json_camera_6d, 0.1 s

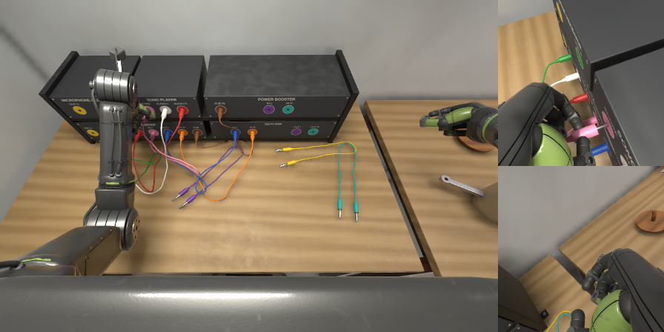R 428 -119 518, -51 -11 85, 81 -38 44, 14, tips 17 27 106, 17 68 108, 6 44 74, -10 40 66, -22 39 59. L -311 -140 648, 31 8 95, 94 -18 -29, 1, tips 19 -34 106, 19 -55 108, 7 -46 62, -10 -44 55, -22 -43 50. Base. Head 0 58. Camera 640, 0 -53 -85
{"right": {"position": [0.428, -0.119, 0.518], "rotation": [-0.274, -0.920, -0.281, 0.812, -0.378, 0.444], "gripper": 0.014, "thumb": [0.017, 0.027, 0.106], "index": [0.017, 0.068, 0.108], "middle": [0.006, 0.044, 0.074], "ring": [-0.010, 0.040, 0.066], "little": [-0.022, 0.039, 0.059]}, "left": {"position": [-0.311, -0.140, 0.648], "rotation": [-0.148, -0.981, 0.126, 0.940, -0.180, -0.291], "gripper": 0.001, "thumb": [0.019, -0.034, 0.106], "index": [0.019, -0.055, 0.108], "middle": [0.007, -0.046, 0.062], "ring": [-0.010, -0.044, 0.055], "little": [-0.022, -0.043, 0.050]}, "base": [0.000, 0.000, 0.000], "head": [0.002, 1.017]}

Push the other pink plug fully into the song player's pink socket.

{"right": {"position": [0.429, -0.119, 0.518], "rotation": [-0.274, -0.920, -0.281, 0.813, -0.377, 0.444], "gripper": 0.014, "thumb": [0.017, 0.026, 0.106], "index": [0.017, 0.068, 0.108], "middle": [0.006, 0.044, 0.074], "ring": [-0.010, 0.040, 0.066], "little": [-0.022, 0.040, 0.058]}, "left": {"position": [-0.310, -0.150, 0.654], "rotation": [-0.146, -0.981, 0.125, 0.940, -0.177, -0.293], "gripper": 0.000, "thumb": [0.020, -0.052, 0.095], "index": [0.024, -0.034, 0.092], "middle": [0.007, -0.046, 0.063], "ring": [-0.010, -0.044, 0.055], "little": [-0.022, -0.043, 0.051]}, "base": [0.000, 0.000, 0.000], "head": [0.002, 1.017]}
